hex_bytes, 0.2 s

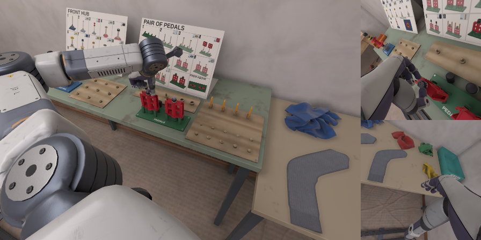R 574 281 -151, 0 100 0, 74 0 68, 96, tips 15 -12 123, 21 106 124, 4 106 125, -13 107 122, -28 104 102. L -127 422 562, 1 100 1, 62 0 -78, 10, tips 18 -29 107, 17 -65 108, 7 -43 74, -10 -41 66, -21 -39 59. Base. Head 47 46. Camera 535, 0 72 70, 100 0 0

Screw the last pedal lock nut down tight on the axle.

8008008008008008000008008008008008008008008008008008008008008008008067FA8057FD8047D5E3E800800800800800800800800800800800800800800800800800800800800
